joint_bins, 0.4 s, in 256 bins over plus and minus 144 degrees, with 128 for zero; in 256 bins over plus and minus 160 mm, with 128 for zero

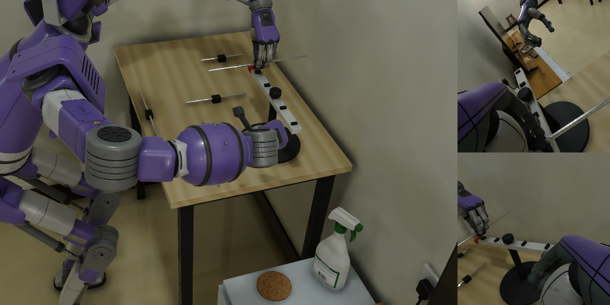R joints -31 114 57 91 157 -51 -17, 531 -206 193, -34 66 -67, 89 46 0, 39, tips 15 20 125, 21 74 126, 4 74 125, -12 75 122. L joints 145 39 -107 78 132 -62 -49, 598 117 200, 0 0 -100, -22 98 0, 15, tips 15 -30 124, 24 -60 125, 6 -60 125, -10 -42 56. Torso joints 274. Base. Camera 324 -1202 997, 12 75 -65, 99 -11 5

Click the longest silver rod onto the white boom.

128 128 128 128 128 128 128 105 128 128 128 128 128 128 128 128 128 128 128 128 127 128 128 128 128 128 128 1 128 128 128 128 128 128 128 128 128 128 128 128 128 128 128 128
